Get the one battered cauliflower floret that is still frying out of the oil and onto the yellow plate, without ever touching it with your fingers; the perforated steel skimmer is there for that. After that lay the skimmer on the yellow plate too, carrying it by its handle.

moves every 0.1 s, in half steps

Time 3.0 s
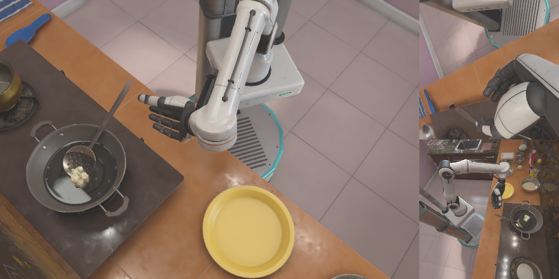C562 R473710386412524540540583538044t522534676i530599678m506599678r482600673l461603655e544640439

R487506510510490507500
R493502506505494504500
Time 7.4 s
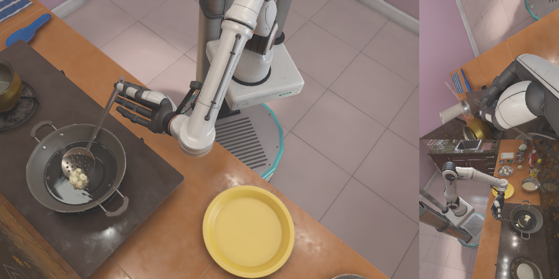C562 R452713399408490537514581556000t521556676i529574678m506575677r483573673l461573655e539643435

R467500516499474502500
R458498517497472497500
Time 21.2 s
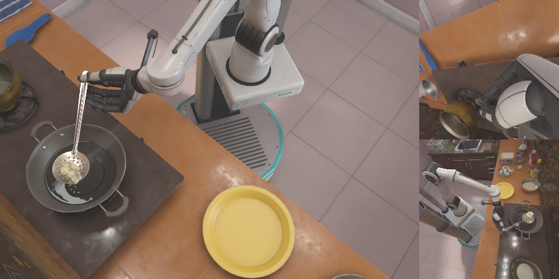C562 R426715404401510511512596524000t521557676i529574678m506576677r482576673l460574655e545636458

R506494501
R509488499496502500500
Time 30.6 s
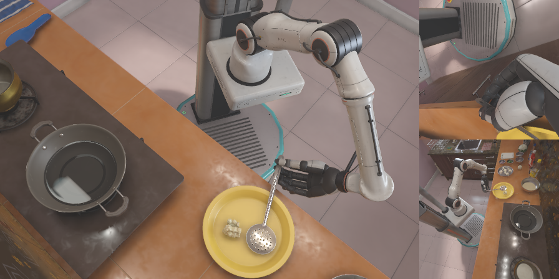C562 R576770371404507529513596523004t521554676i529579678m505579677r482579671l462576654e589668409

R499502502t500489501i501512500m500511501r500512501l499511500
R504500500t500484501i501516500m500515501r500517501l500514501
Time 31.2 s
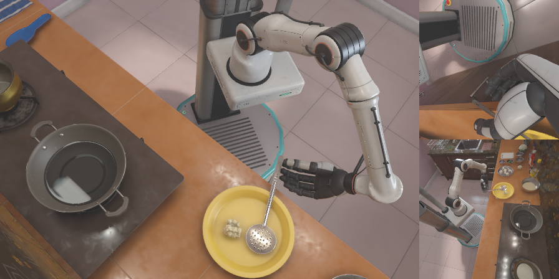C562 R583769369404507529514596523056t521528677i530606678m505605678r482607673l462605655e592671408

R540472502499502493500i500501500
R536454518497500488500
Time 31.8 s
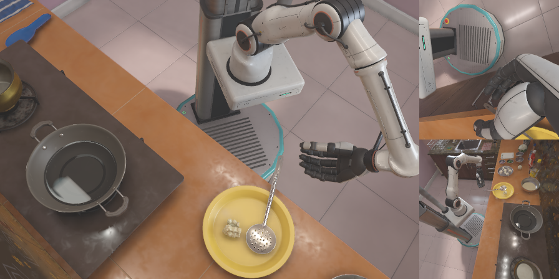C562 R593753377407525528531594518058t521527677i530606678m505605678r482607673l461610655e588657421

R508470517499502493500
R503486508
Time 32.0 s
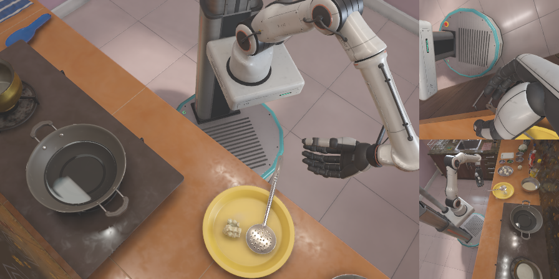C562 R594751378408527528533593517058t521527677i530606678m505605678r482607673l461610655e587655424

hold
hold
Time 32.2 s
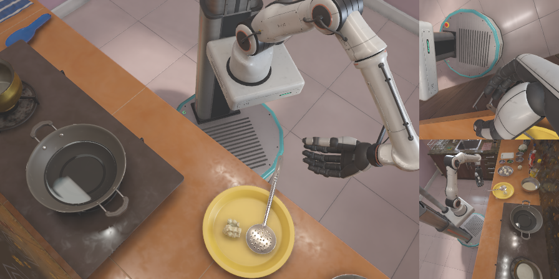C562 R594751378408527528532593517058t521527677i530606678m505605678r482607673l461610655e586655424

R497500501500500500500
hold
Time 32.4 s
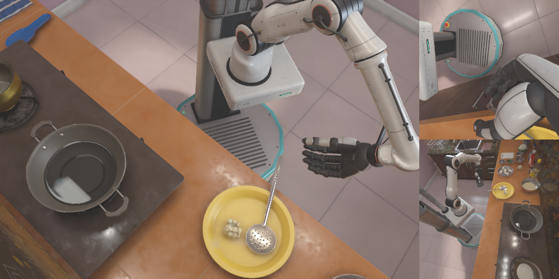C562 R594751378408527528532593517058t521527677i530606678m505605678r482607673l461610655e587655424

hold
hold
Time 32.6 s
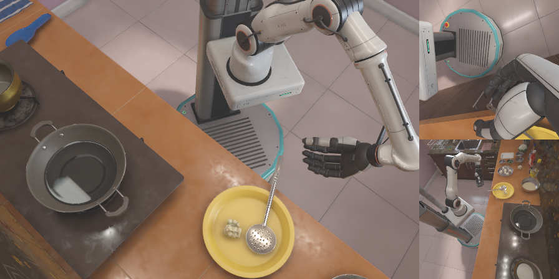C562 R594751378408527528532593517058t521527677i530606678m505605678r482607673l461610655e587655424

hold
hold
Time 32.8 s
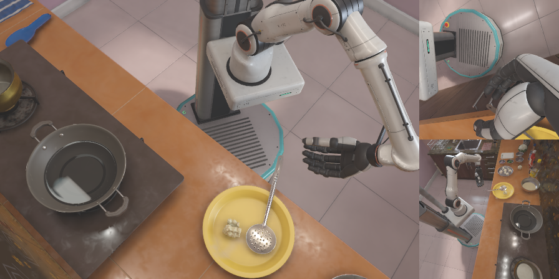C562 R594751378408527528532593517058t521527677i530606678m505605678r482607673l461610655e587655424

hold
hold
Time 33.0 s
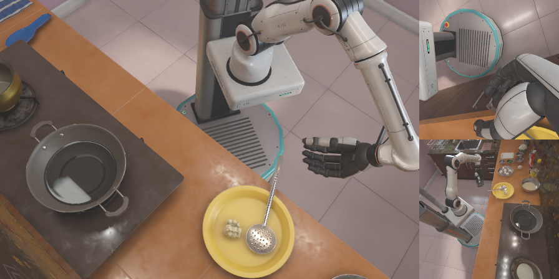C562 R594751378408527528532593517058t521527677i530606678m505605678r482607673l461610655e587655424

hold
hold
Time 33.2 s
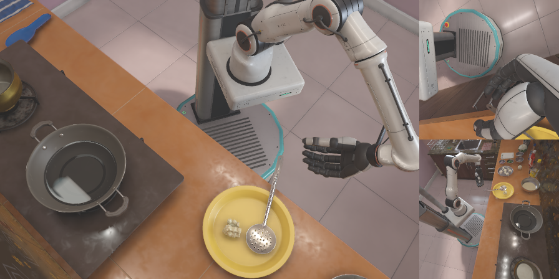C562 R594751378408527528532593517058t521527677i530606678m505605678r482607673l461610655e587655424

hold
hold
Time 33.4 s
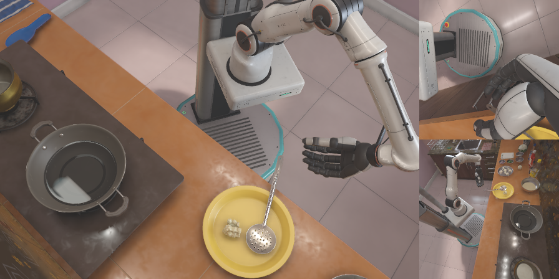C562 R594751378408527528532593517058t521527677i530606678m505605678r482607673l461610655e587655424

hold
hold
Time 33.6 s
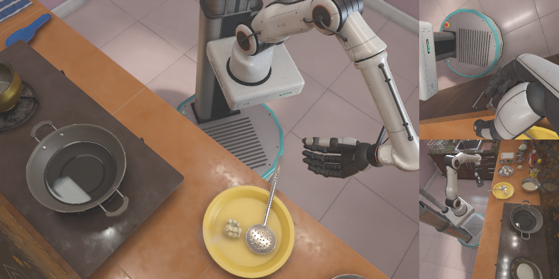C562 R594751378408527528532593517058t521527677i530606678m505605678r482607673l461610655e587655424

done
